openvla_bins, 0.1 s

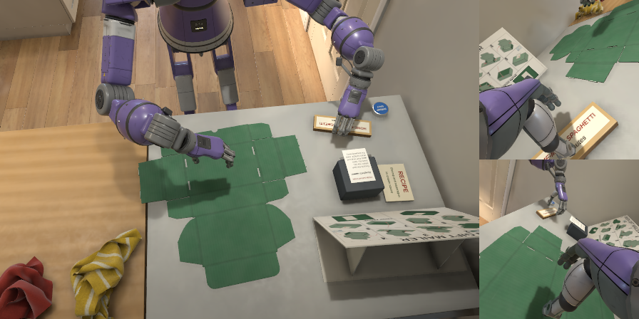R -81 -2 998, 1 46 89, 99 -10 4, 75, tips 15 2 124, 21 92 125, 4 92 125, -12 93 122. L 337 -129 1152, -1 48 88, 34 -82 46, 72, tips 15 -3 124, 21 -90 126, 4 -90 125, -12 -90 122. Base. Camera 1030, -1 -46 -89

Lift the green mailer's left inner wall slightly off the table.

128 128 128 128 128 128 200 128 128 128 128 128 128 128 128 128 128 128 128 121 132 125 127 134 141 191 128 128 128 128 128 128 128 128 128 128 128 128 128 128 128
